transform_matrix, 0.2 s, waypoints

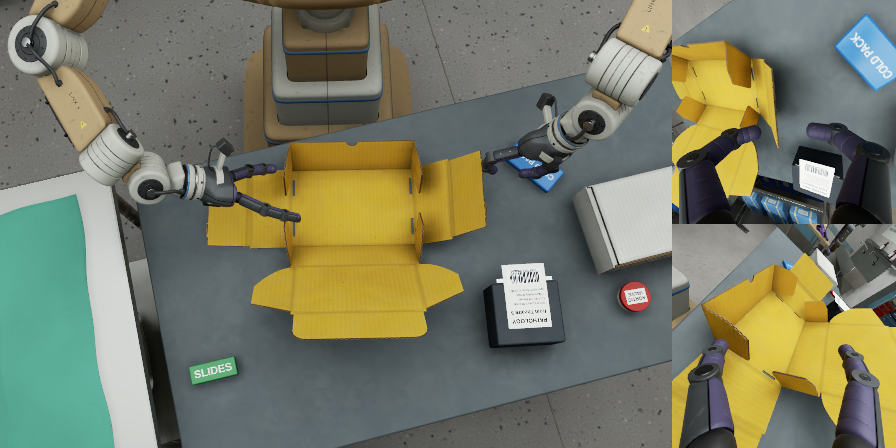R 442 -88 118, -2 88 -48, 78 32 54, 126, tips 0 -75 146, 0 74 147. L 432 305 156, 9 -37 -92, 1 93 -38, 47, tips 0 32 131, 0 -32 131. Base. Camera 789 1 1280, -24 1 -97, 3 100 0
right matrix: -0.629 0.777 -0.017 0.442 0.366 0.316 0.876 -0.088 0.686 0.545 -0.483 0.118; gripper: 0.126; thumb: 0.000 -0.075 0.146; index: 0.000 0.074 0.147
left matrix: -0.996 0.008 0.093 0.432 -0.028 0.927 -0.375 0.305 -0.089 -0.376 -0.922 0.156; gripper: 0.047; thumb: 0.000 0.032 0.131; index: 0.000 -0.032 0.131
base: 0.000 0.000 0.000

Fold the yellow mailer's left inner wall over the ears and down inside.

right matrix: -0.359 0.933 -0.014 0.442 0.369 0.156 0.916 -0.104 0.857 0.324 -0.400 0.103; thumb: 0.000 -0.074 0.147
left matrix: -0.996 0.008 0.093 0.432 -0.028 0.926 -0.375 0.305 -0.089 -0.376 -0.922 0.156; index: 0.000 -0.033 0.131
